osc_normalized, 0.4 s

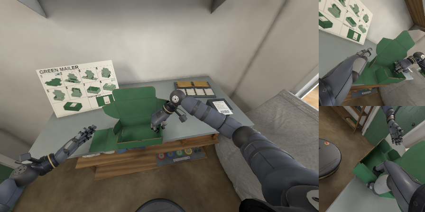R 489 -72 879, 3 -7 -100, -16 99 -7, 3, tips 17 35 124, 23 55 124, 5 52 122, -10 44 54, -22 42 51. L 427 249 923, -1 -96 -26, -100 1 0, 29, tips 55 -104 74, 26 -144 97, 4 -153 102, -18 -145 98, -40 -123 85. Base. Camera 130 -12 1427, 70 -11 -70, -16 -99 0

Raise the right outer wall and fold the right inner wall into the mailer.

[-0.031, -0.004, 0.009, -0.001, 0.003, 0.067, 0.99, 0.000, 0.000, 0.000, 0.000, 0.000, 0.000, 0.000, 0.000, 0.000, 0.000, 0.000, 0.000, 0.000, 0.000, 0.000, 0.000, 0.000, 0.000, 0.000, 0.000, 0.000, 0.39, 0.000, 0.000, 0.000, 0.000, 0.000, 0.000, 0.000, 0.000, 0.000, 0.000, 0.000, 0.000, 0.000, 0.000, 0.000, 0.000, 0.000, 0.000]
